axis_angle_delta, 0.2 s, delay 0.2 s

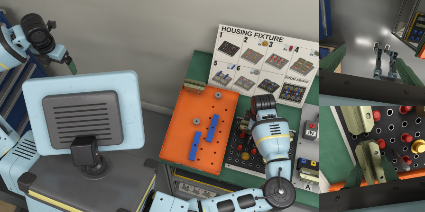R 535 -429 67, 0 0 -100, -100 -4 0, 41. L 414 292 361, 0 0 -100, 0 -100 0, 110. Base. Camera -37 -343 1294, 40 22 -89, 35 -93 -8

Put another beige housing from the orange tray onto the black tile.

right position: -0.1 -0.1 -0.4; gripper: 0.1
left position: 0.0 0.0 0.0
base: 0.0 0.0 0.0
